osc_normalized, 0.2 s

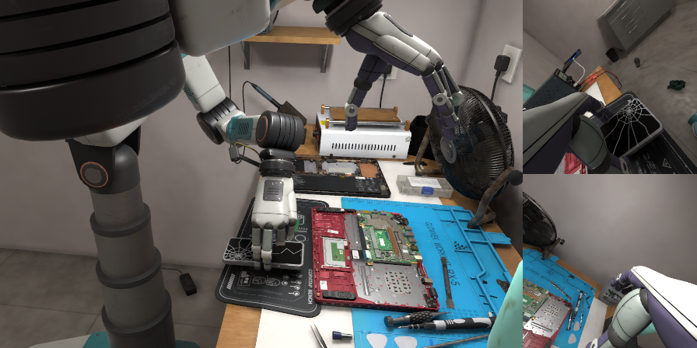R 490 -170 1086, 7 -1 -100, 99 -14 7, 93, tips 15 -10 122, 21 103 119, 4 105 123, -13 105 119, -28 101 98. L 318 -79 795, 3 0 -100, 1 100 0, 68, tips 15 -4 122, 24 -86 123, 6 -87 123, -8 -28 65, -17 -31 57. Camera 369 -651 1252, -10 88 -46, 99 12 2

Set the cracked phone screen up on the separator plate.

[0.000, 0.000, 0.000, 0.000, 0.000, 0.000, -1.00, 0.000, 0.000, 0.000, 0.000, 0.000, 0.000, 0.000, 0.000, 0.000, 0.000, 0.000, 0.000, 0.000, 0.000, 0.000, -0.004, 0.000, 0.045, 0.000, 0.000, 0.000, -0.14, 0.000, 0.000, 0.000, 0.000, 0.000, 0.000, 0.000, 0.000, 0.000, 0.000, 0.000, 0.000, 0.000, 0.000, 0.000]
